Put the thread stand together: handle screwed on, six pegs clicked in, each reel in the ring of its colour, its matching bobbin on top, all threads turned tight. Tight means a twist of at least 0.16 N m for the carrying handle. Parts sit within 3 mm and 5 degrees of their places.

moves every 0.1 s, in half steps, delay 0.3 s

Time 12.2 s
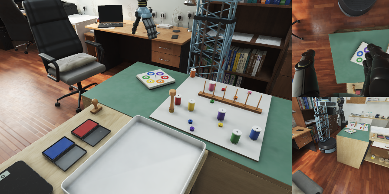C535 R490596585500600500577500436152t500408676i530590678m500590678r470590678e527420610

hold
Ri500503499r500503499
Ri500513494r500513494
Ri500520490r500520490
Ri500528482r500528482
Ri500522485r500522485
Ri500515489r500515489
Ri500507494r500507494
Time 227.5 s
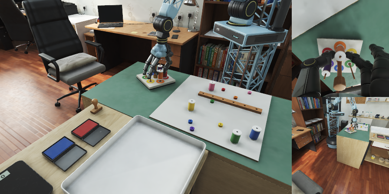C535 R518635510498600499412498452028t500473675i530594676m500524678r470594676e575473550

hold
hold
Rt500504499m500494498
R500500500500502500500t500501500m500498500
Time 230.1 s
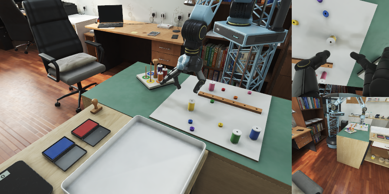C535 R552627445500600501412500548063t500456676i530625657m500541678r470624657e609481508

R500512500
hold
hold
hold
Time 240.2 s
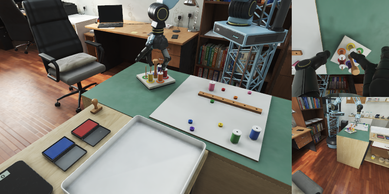C535 R514615493499600501419499558062t500456676i530622659m500541678r470622659e591470533

R576510389498522500500
R578512390498524500500r500504496
R576512389498524500500
R576512389500524500500
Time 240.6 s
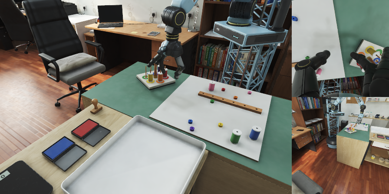C535 R531617469499600501429498571063t500456676i530624658m500542678r470622660e602472520

R576512389500526500500r500504496
R576512389498526500500r500503497
R578512390498524500500
R576512391498522500500
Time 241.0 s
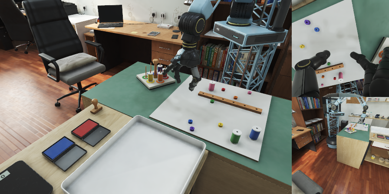C535 R547619446500600501443499582063t500456676i530624657m500542678r470622660e613478508

R576512389498522500500
R576512389498520502500r500503497
R576514389498518502500
R574516393498516500500
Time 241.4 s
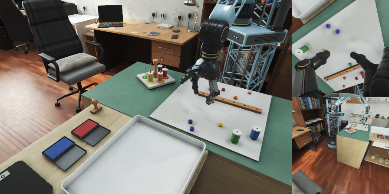C535 R564622422500600501459499591063t500456676i530624657m500542678r470621660e623487496

R568520400498514500500r500503497
R557524421498508500500
R543528442498504500500
R522528469498502500500r500503497
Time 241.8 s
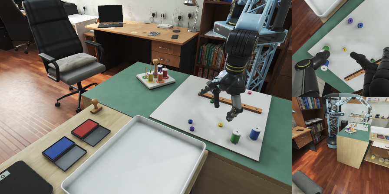C535 R582625396500600501474499597063t500456676i530624657m500542678r470620661e634504483

R506526489
Rr500503497
R498504502r500503497
hold
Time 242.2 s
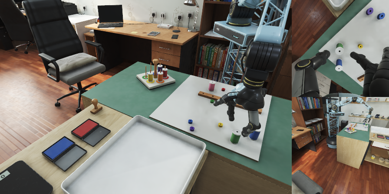C535 R589631386500600501477499597063t500456676i530624657m500542678r470618663e636513479

hold
hold
Rr500506495
hold
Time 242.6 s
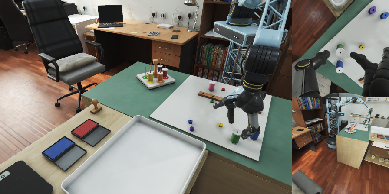C535 R589633386500600500477500597063t500456676i530624657m500542678r470616665e636513479

hold
Rr500505496
Rr500505496
Rr500505496
Rr500504496
Rt500502500m500498500r500503497
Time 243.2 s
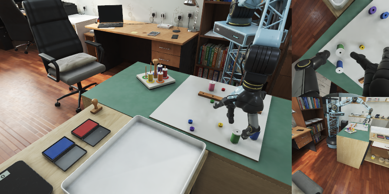C535 R589632386500600500477500597063t500456676i530624657m500542678r470619662e636513479

R504510503t500505500m500495500
R508522503t500509500m500491500
R508534501t500511500m500489500
R504536501t500512500m500488500
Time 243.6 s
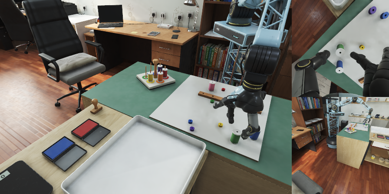C535 R589632386500600500477500597062t500456676i530624657m500542678r470623658e636513479

R502530502t500512500m500488500
R500520502t500505500m500497500
Rt500505499i500498502m500492498r500498502
Rt500511496i500493506m500484494r500493506
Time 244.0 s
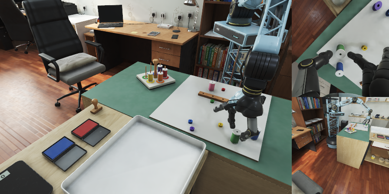C535 R591640386500600500477500597038t500468676i530624657m500529678r470625657e636517477

Rt500517494m500474490
Rt500517494i500492506r500492506
Ri500492506m500476491r500492506
Ri500492506r500492506
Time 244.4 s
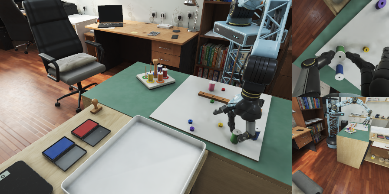C535 R591641386500600500477500597028t500472676i530622659m500524677r470623659e636518477

Ri500492505r500492505
Ri500492505r500492505
Ri500492505r500492505
Ri500492505r500492505
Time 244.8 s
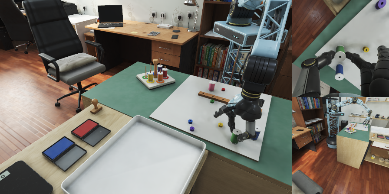C535 R591641386500600500477500597027t500473675i530612667m500523677r470612667e636518477

R500498500i500492504r500492505
R500484502
R497468508
R481448529i500496501r500499500
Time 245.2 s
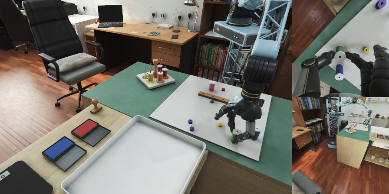C535 R591641386500600500477500597027t500473675i530602673m500523677r470602673e636518477

R462440556500502500500
R445440582500504500500
R438450597500504500500r500498500
R435460602502504500500
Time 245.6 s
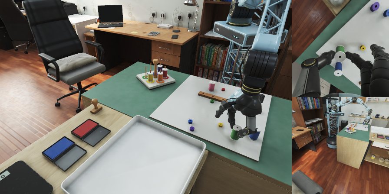C535 R589635388500600500477500597027t500473675i530597675m500523677r470598676e636512479

R431466604502506498500r500497501
R431470604502506498500
R431472606502506500500
R433472606502506500500
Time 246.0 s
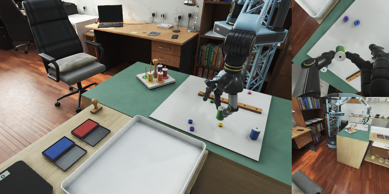C535 R575624410500600499481500598027t500473675i530594676m500523677r470596676e630491491

R433472606502506500500
R429472605500506500500
R431472604500506500500
R431472604502508498500
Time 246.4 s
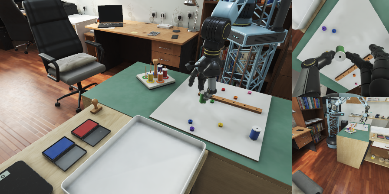C535 R562619429500600500484500599027t500473675i530594676m500523677r470595676e625482499

R431472604502508498500
R431472604502508500500
R431472606502506500500
R433472606502506500500
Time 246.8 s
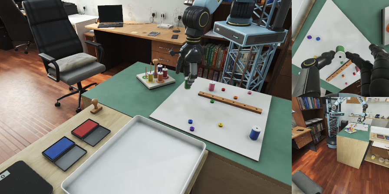C535 R545612454500600500490500599027t500473675i530594676m500523677r470594676e616472512

R431472604500506500500
R431472604500506500500
R431472606502506500500
R431474606502506500500
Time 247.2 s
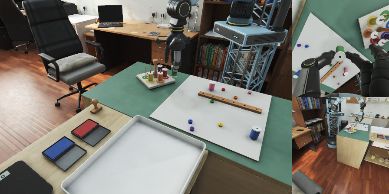C535 R531607476500600500495500600027t500473675i530594676m500523677r470594676e610466523

R433472604500506500500
R433476606500506500500
R433484604
R439512591502504500500
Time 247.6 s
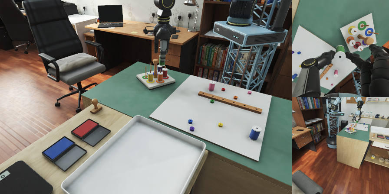C535 R517601496500600500498500600027t500473675i530594676m500523677r470594676e604464530

R450542577
R467562547
R484562522
R497548506
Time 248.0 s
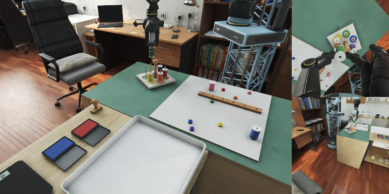C535 R502600519500600500502500600027t500473675i530594676m500523677r470594676e593465538

R500530500
R502514500
hold
hold
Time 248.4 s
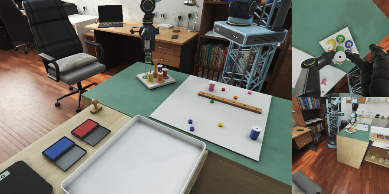C535 R499611523500600500502500600027t500473675i530594676m500523677r470594676e588469538

hold
hold
hold
hold
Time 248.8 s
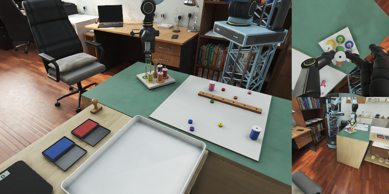C535 R499613523500600500502500600027t500473675i530594676m500523677r470594676e587470537

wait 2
R498500500
R496502499
R492504499502500500500
R490504496504500501500
R492504497504500501500
R494506497504500501500
R492508497504500501500
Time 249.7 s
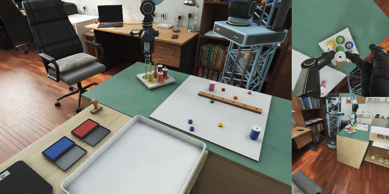C535 R498614523500600501502499600027t500473675i530594676m500523677r470594676e587471537

R492508497504500501500
R494506497
R496506499
R498508500
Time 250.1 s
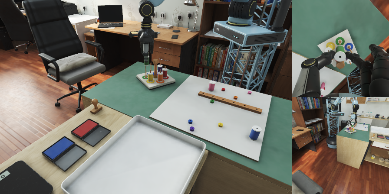C535 R496615523499600504502496600027t500473675i530594676m500523677r470594676e586473534

R498510500
R500508500
R500508502
R500506500
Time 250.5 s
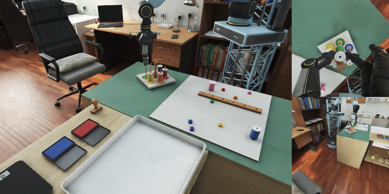C535 R495617522499600505503495600027t500473675i530594676m500523677r470594676e585475533

R500506500
R500504500
hold
hold
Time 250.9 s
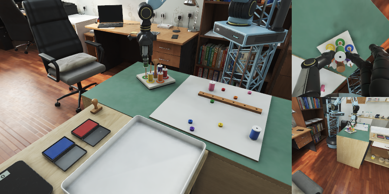C535 R495618522499600505503495600027t500473675i530594676m500523677r470594676e584476532

hold
R502512502t500513496m500481493
R500530502498500498500t500511497m500484495
R499550504496500497500t500509497m500487496
R499562508496500499500t500508498m500488497
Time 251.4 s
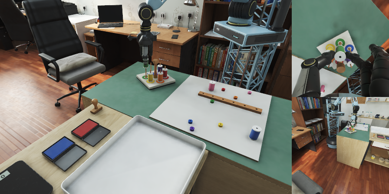C535 R495619522499600505503495600027t500473675i530594676m500523677r470594676e584476532

R499562508496500501500t500507498m500489497
R499552504496500499500t500506498m500490497
R499534504496500499500
R500520502m500491497
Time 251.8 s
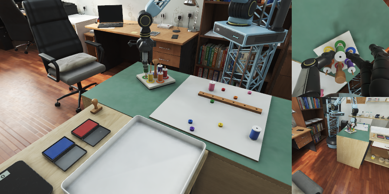C535 R495631523500600502502498600028t500473675i530594676m500524678r470594676e578482532

Rt500505499
hold
R500502502m500492498
hold
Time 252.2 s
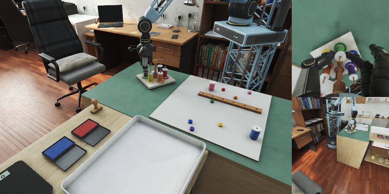C535 R495637524501600501502499600028t500473675i530594676m500524678r470594676e575485533

Rt500504499m500494499
Rt500501500m500498500
R500502500500502500500t500499500m500500499
Rm500501500
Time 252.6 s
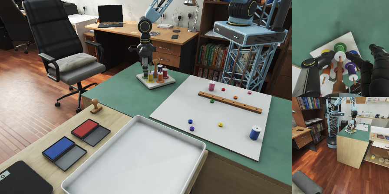C535 R495637524500600501502499600028t500473675i530594676m500524678r470594676e575485533

R500500500500500500500t500499500
Rt500499500m500501500
R500494502t500496500i500504498m500504500r500504498
R500484500t500493500i500512494m500508500r500513494
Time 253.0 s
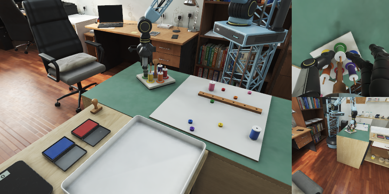C535 R495637524500600501503499600031t500471676i530594676m500526678r470594676e575485533

R500466500t500490500i500516491m500510500r500520489
R503434496t500488500i500521488m500511500r500519488
R508404491t500490500i500514491m500510500r500515490
R523390474i500511492r500511491
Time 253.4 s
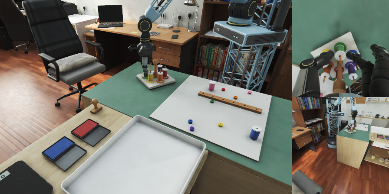C535 R495633524500600501503499600043t500466676i530604671m500532678r470606671e576483534

R540396454i500508494r500508494
R561422429r500505496
R576448414500502498500
R584478405i500502498
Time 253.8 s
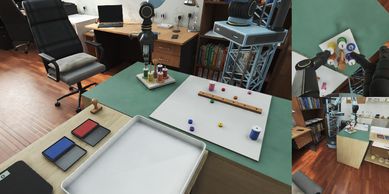C535 R498615520500600500503500600061t500457676i530619662m500541678r470621660e584474535

R584498401500502500500i500501499
R584512401500502500500
R584514401500504498500
R586518403500504498500
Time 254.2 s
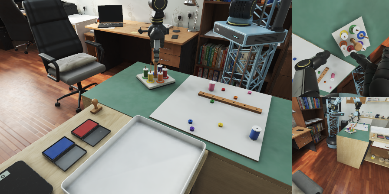C535 R514606502500600500504500600063t500456676i530624657m500542678r470625657e599466531

R584518403
R586518403500502500500
R584518403500504500500
R584518403
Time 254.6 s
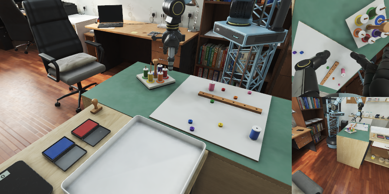C535 R535609479500600501507499600063t500456676i530624657m500542678r470625657e613466520

R584518403498504500500
R584518403
R584518403500504500500
R584516403
